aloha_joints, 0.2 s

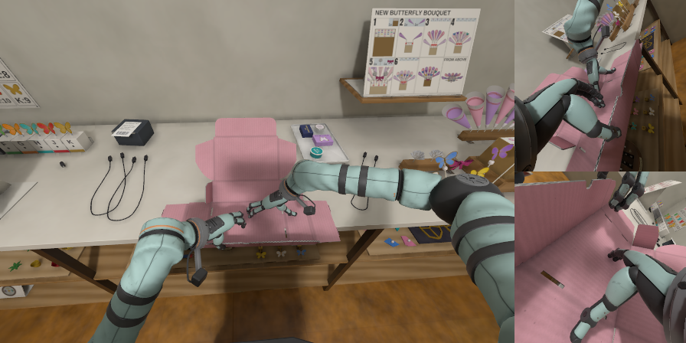R joints 73 48 -79 91 110 -53 -21, 488 -87 824, 0 -9 -100, 11 99 -9, 81, tips 13 -31 88, 18 111 90, 2 114 89. L joints 17 13 -23 130 55 -95 24, 399 35 889, 17 -20 -97, -66 71 -26, 59, tips 14 -2 104, 17 -74 105, 3 -74 105. Torso joints 240. Base. Camera 143 -8 1369, 71 -6 -70, -7 -100 1
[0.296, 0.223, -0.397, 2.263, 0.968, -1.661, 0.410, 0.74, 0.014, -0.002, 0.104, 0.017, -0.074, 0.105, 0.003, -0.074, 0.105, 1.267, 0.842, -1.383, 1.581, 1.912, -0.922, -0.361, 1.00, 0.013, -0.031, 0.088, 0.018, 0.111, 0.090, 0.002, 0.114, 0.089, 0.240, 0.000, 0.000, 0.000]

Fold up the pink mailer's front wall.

[0.504, 0.225, -0.440, 2.124, 1.064, -1.967, 0.741, 0.54, 0.011, -0.010, 0.104, 0.017, -0.074, 0.105, 0.003, -0.074, 0.105, 1.287, 0.820, -1.411, 1.562, 1.907, -0.956, -0.330, 1.00, 0.013, -0.032, 0.088, 0.018, 0.109, 0.091, 0.005, 0.105, 0.096, 0.239, 0.000, 0.000, 0.000]
